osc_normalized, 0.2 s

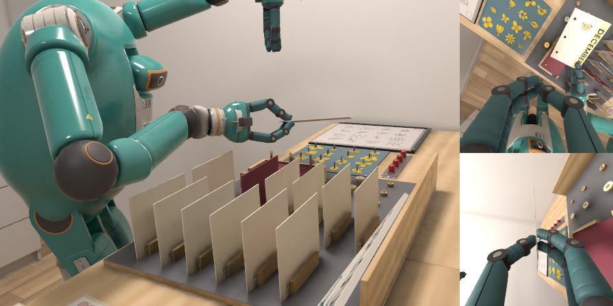R 471 -161 174, 97 22 -8, -2 -24 -97, 0, tips 0 -7 145, 12 7 146, -12 7 145. L 468 -18 336, 0 0 -100, -1 -100 0, 0, tips 0 5 145, 12 -3 146, -12 -3 146. Base. Camera 312 -1148 375, 3 96 -26, 100 -4 -5

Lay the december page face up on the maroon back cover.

[-0.162, 0.128, -0.171, 0.130, 0.039, -0.179, 1.00, 0.000, 0.000, 0.000, 0.000, 0.000, 0.000, 0.000, 0.000, 0.000, 0.000, 0.000, 0.000, 0.000, 0.000, 0.000, 1.00, 0.000, 0.000, 0.000, 0.000, 0.000, 0.000, 0.000, 0.000, 0.000, 0.000, 0.000, 0.000]
